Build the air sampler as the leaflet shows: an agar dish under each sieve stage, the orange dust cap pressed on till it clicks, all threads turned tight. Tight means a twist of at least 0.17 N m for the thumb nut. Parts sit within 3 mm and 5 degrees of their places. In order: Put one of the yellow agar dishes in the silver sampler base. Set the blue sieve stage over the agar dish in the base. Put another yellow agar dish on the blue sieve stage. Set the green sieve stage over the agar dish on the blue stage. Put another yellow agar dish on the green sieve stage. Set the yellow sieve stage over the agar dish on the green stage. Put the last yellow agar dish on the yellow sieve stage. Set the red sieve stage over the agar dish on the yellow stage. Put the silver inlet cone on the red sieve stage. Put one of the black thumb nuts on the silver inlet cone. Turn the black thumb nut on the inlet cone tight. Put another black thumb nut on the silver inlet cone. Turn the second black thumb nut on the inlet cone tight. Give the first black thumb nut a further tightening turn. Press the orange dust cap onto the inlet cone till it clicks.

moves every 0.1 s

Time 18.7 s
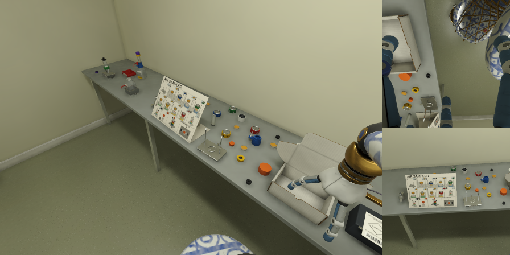C540 R594621308500600500402500480142t500418647i571541647m429541647e545539246 E489540

hold
R500497500
R500490500e500491500
R500482500e500482500
R500477500e500478500
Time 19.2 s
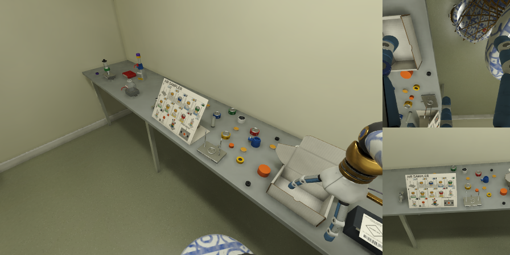C540 R594620308500600500402500480142t500418647i571541647m429541647e545540246 E489540

R500476500e500479499
R500480500e500479500
R500488500e500481502
hold
hold
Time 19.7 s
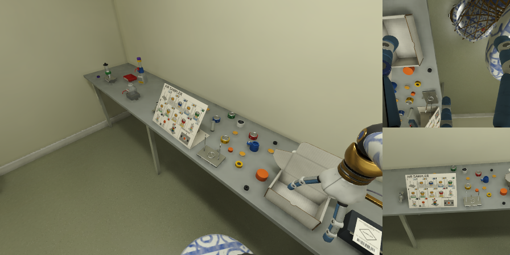C540 R594621308500600500402500480142t500418647i571541647m429541647e545538246 E489540

hold
hold
hold
B501501499
B503504495
B508508490
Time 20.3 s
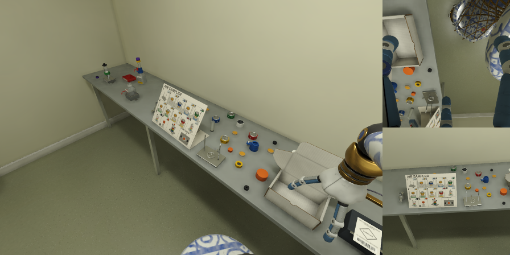C540 R594621308500600500402500480142t500418647i571541647m429541647e545539246 E489540

R499499501 B513514483
B518519477
B522523471
B526528465
B530532460
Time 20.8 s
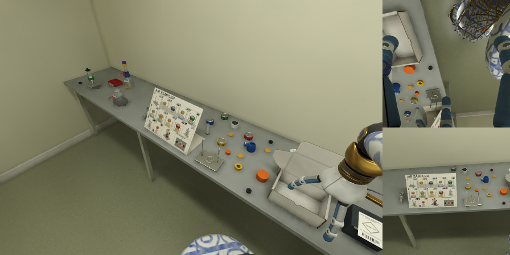C540 R594621308500600500402500480142t500418647i571541647m429541647e547539245 E489540

B535535455
B538538451
B541542447
B543544444
B546546441
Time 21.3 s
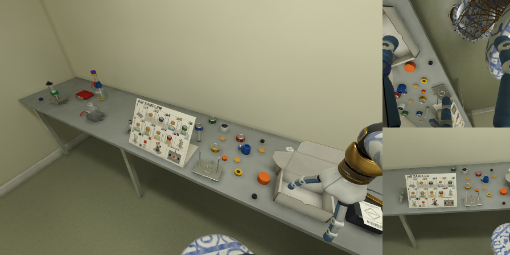C540 R594621308500600500402500480142t500418647i571541647m429541647e548539245 E489540

B548547439
B550549436
B551550435
B551550436
B551550436
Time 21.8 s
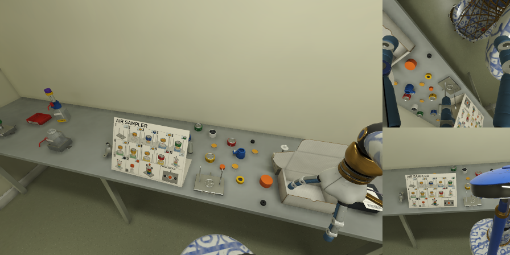C540 R594621308500600500402500480142t500418647i571541647m429541647e549539245 E489540

B550550435
B549549436
B547547439
B545545443
B542543446
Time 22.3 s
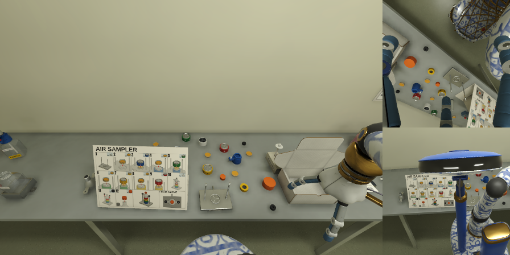C540 R594621308500600500402500480142t500418647i571541647m429541647e548539245 E489540

B540540449
B537537453
B532533458
B528530463
B524525468
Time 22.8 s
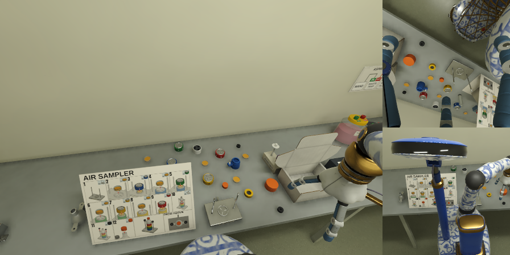C540 R594621308500600500402500480142t500418647i571541647m429541647e547539245 E489540

B520521474
B515516480
B510511486
B506506492
hold
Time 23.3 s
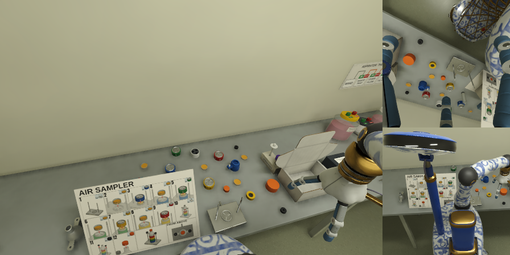C540 R594621308500600500402500480142t500418647i571541647m429541647e545539246 E489540

hold
hold
hold
hold
E502507
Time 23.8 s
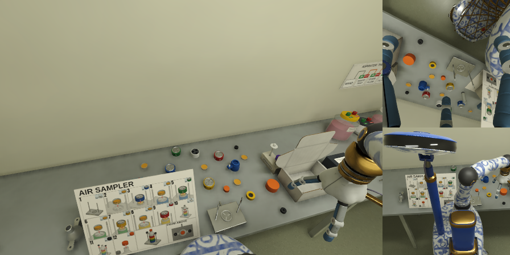C540 R594621308500600500402500480142t500418647i571541647m429541647e545539246 E489540

E508528
E515555
E520573
E519571
E513549
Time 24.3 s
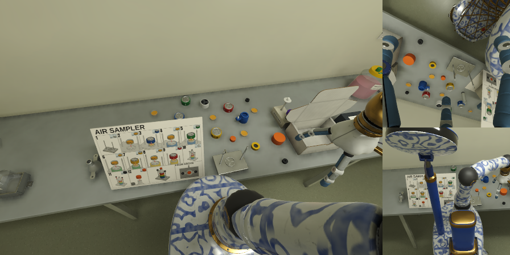C557 R600615304500600500401500488142t500418647i571541647m429541647e546533246 E493557

hold
hold
hold
hold
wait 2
R497507509t500503500i498499500m502499500
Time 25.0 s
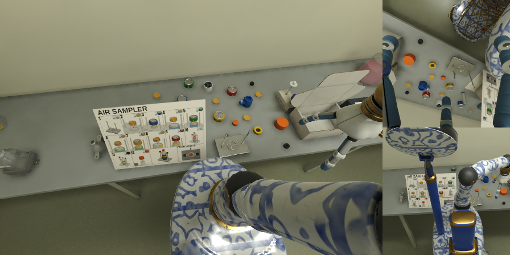C560 R601614303500600500401500490142t500418647i571541647m429541647e546532246 E494560

R493516521t500508500i493496500m507496500
R490526533500499500500t500512500i490494500m510494500
R487533541t500511500i491495500m509495500
R485536545500499500500t500508500i491495500m509495500
R484538547t500506500i491495500m509495500
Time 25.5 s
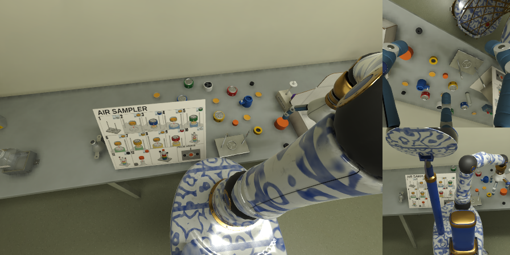C560 R595628321500600499401499488120t500432647i559534647m441534647e544529271 E494560

R485539548501499499500t500505500i491495500m509495500
R485538548501498499500t500505500i491495500m509495500
R485538548t500506500i491495500m509495500
R485538548501499500500t500507500i491494500m509494500
R485538547502499500500t500508500i490494500m510494500
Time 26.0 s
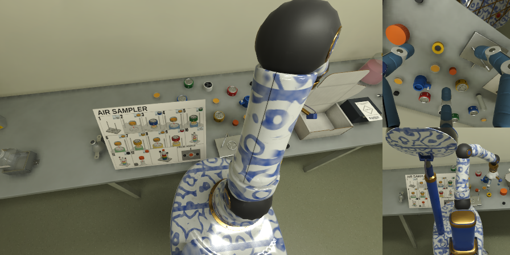C560 R587649347501600498401500486093t500441647i546526647m454526647e536538306 E494560

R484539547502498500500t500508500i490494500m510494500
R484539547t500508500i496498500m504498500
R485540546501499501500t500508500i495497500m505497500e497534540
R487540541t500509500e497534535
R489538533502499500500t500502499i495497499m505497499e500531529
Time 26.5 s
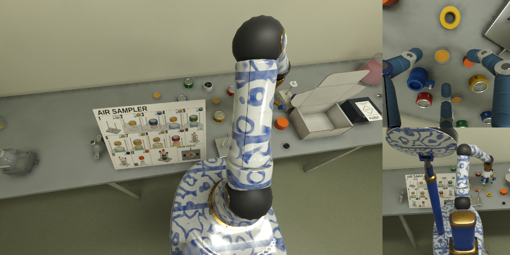C560 R579671372500600498401500484071t500454647i536521647m464521647e535556329 E494560

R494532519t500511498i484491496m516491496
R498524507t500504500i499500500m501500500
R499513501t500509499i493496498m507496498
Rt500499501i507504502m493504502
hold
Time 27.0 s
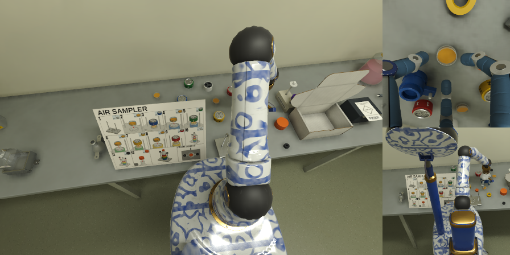C560 R577682377500600500401500483053t500463646i528516645m472516645e536563335 E494560

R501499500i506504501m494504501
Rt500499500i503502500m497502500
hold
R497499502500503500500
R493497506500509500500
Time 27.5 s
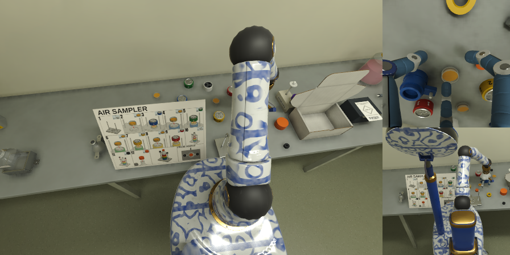C560 R577682377500600500401500485064t500460647i534520647m466520647e535563335 E494560

R489495510500516500500
R486493513500524500500
R485493514500527500500e480508503
R484494514500525500500e480508503
R488499511500518500500e487508504
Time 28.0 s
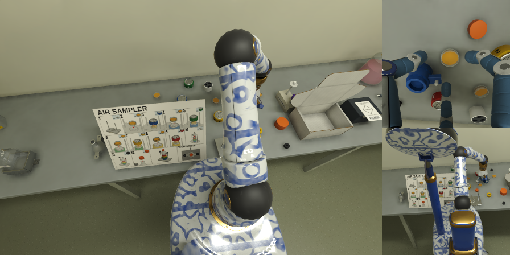C560 R569679384500600500403500526064t500460647i534520647m466520647e527566336 E494560

R494508505500509500500
R499511501
R500506500
hold
R500500500
hold
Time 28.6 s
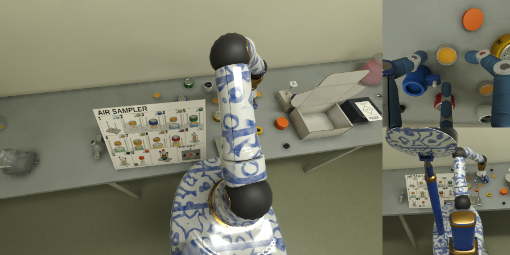C560 R568682386500600500406500534064t500460647i534520647m466520647e525569338 E494560

R500504500t500505500i496497500m504497500
R500511499
R499516500t500505500i496497500m504497500
R499518500t500505500i496498500m504498500
R500515499t500505500i496498500m505498500
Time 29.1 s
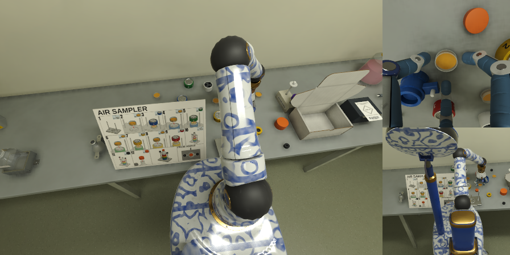C560 R567688385500600500406500534053t500466647i530517647m470517647e526572340 E494560

R500511500t500505500i496498500m504498500
R500507500t500505500i496498500m504498500
Rt500505500i496498500m504497500
Rt500505500i496498500m504497500
Rt500505500i496497500m504497500
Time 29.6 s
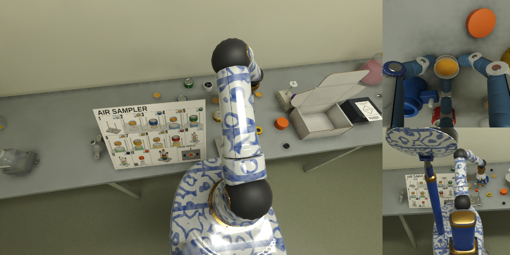C560 R568692385500600500406500533039t500474647i524514647m476514647e527574341 E494560

R500500500t500505500i496497500m504498500
Rt500501500i499499500m501499500
Rt500504498i495497498m505497498
Rt500507497i491495496m510494496
Rt500509496i488494495m512493495
Ri489494495
hold
